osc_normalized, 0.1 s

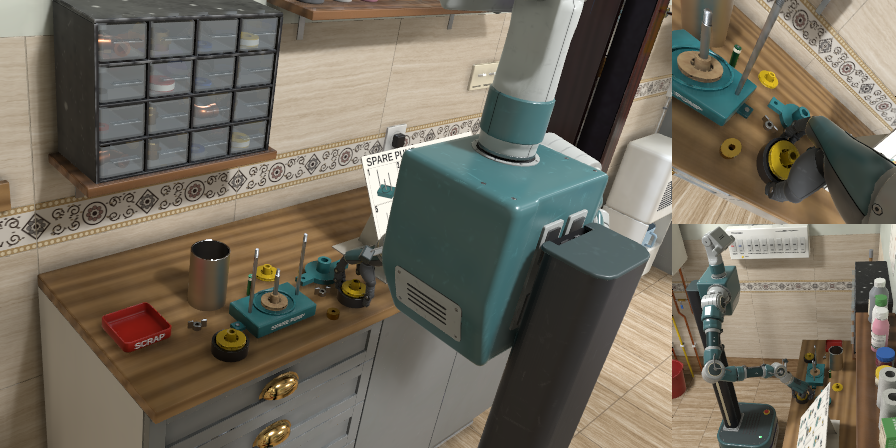R 486 -295 878, 0 0 -100, 100 0 0, 65, tips 15 7 125, 24 86 126, 6 86 125, -10 43 56, -22 42 51. Base. Camera -349 691 1721, 60 -65 -47, -66 -73 15

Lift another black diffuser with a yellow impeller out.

[0.002, -0.005, -0.004, -0.004, 0.002, 0.001, -0.05, 0.000, 0.000, 0.000, 0.000, 0.000, 0.000, 0.000, 0.000, 0.000, 0.000, 0.000, 0.000, 0.000, 0.000, 0.000, 0.000, 0.000, 0.000]
